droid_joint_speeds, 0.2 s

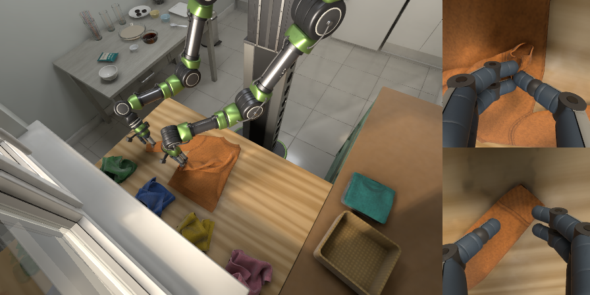R joints 22 16 79 39 -105 78, 535 -331 852, 0 0 -100, -5 -100 0, 36, tips 0 -27 145, 12 26 147, -12 26 147. L joints -35 28 62 20 -74 126, 531 -111 851, -2 25 -97, 6 -97 -25, 0, tips 0 5 142, 12 -6 144, -12 -6 144. Torso joints 698. Base. Camera 820 407 1833, -40 -35 -85, -57 82 -7

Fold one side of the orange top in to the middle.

[0.00, 0.00, 0.00, 0.00, 0.00, 0.00, 0.71, 0.000, 0.000, 0.000, 0.000, 0.000, 0.000, 0.000, 0.000, 0.000, -0.05, 0.03, -0.05, -0.01, 0.04, 0.04, 1.00, 0.000, 0.000, 0.000, 0.000, 0.000, 0.000, 0.000, 0.000, 0.000, 0.000, 0.000, 0.000, 0.00]
